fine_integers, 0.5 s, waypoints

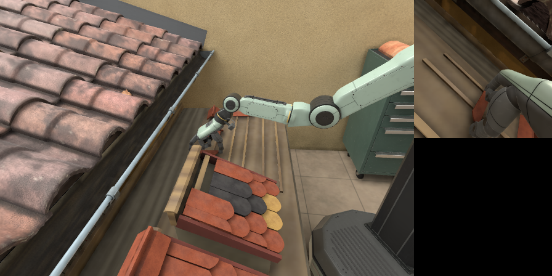R 759 -339 835, -3 0 -100, 97 -24 -3, 72, tips 19 6 148, 27 50 76, 5 145 147, -13 45 71. Base. Camera 862 491 1468, -10 -83 -55, -98 18 -10
75901,-33904,83500,-24554,-19294,280,7235,1853,611,14850,2744,5004,7649,532,14508,14700,-1320,4518,7058,0,0,0

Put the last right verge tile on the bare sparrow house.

75760,-33308,88812,-24749,-19442,79,5795,1798,1269,14858,2745,5008,7685,572,14004,14854,-1313,4469,7098,1,0,-1
